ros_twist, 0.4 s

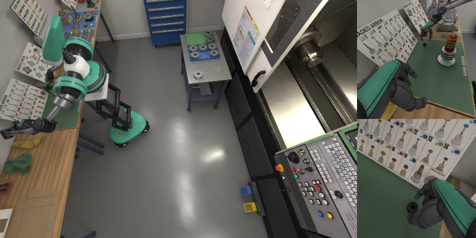R 573 -180 57, -6 35 -94, 98 17 0, 24, tips 15 20 124, 15 74 126, 6 43 74, -10 40 66, -21 39 59. L 497 273 202, -41 -28 -87, -57 82 1, 35, tips 15 -13 125, 15 -81 125, 7 -44 74, -10 -41 66, -21 -39 60. Base. Camera -684 943 1361, -4 -43 -90, -99 13 -2

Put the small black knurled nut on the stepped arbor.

right_twist: {linear: {x: 0.016, y: 0.002, z: -0.031}, angular: {x: 0.00, y: 0.00, z: 0.00}}
right_gripper: {position: 0.024}
right_thumb: {thumb_x: 0.000, thumb_y: 0.000, thumb_z: 0.000}
right_index: {index_x: 0.000, index_y: 0.000, index_z: 0.000}
right_middle: {middle_x: 0.000, middle_y: 0.000, middle_z: 0.000}
right_ring: {ring_x: 0.000, ring_y: 0.000, ring_z: 0.000}
right_little: {little_x: 0.000, little_y: 0.000, little_z: 0.000}
left_twist: {linear: {x: 0.000, y: 0.000, z: 0.000}, angular: {x: 0.00, y: 0.00, z: 0.00}}
left_gripper: {position: 0.034}
left_thumb: {thumb_x: 0.000, thumb_y: 0.000, thumb_z: 0.000}
left_index: {index_x: 0.000, index_y: 0.000, index_z: 0.000}
left_middle: {middle_x: 0.000, middle_y: 0.000, middle_z: 0.000}
left_ring: {ring_x: 0.000, ring_y: 0.000, ring_z: 0.000}
left_little: {little_x: 0.000, little_y: 0.000, little_z: 0.000}
cmd_vel: {linear: {x: 0.000, y: 0.000}, angular: {z: 0.000}}
